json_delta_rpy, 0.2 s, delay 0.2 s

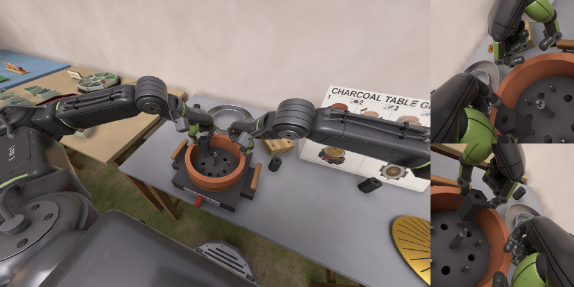R 413 84 148, 1 7 -100, 59 81 7, 16, tips 17 25 106, 17 69 108, 7 44 74, -10 40 66, -22 39 59. L 395 201 155, 2 -3 -100, -85 53 -3, 18, tips 16 -24 124, 15 -69 125, 6 -45 63, -10 -43 56, -22 -42 51. Base. Head 23 48. Camera 96 32 515, 61 26 -75, 39 -92 0

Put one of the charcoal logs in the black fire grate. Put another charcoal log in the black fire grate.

{"right": {"position": {"x": 0.0, "y": -0.4, "z": 0.0}}, "left": {"position": {"x": 0.4, "y": -0.5, "z": -1.4}, "grip": 0.03}}
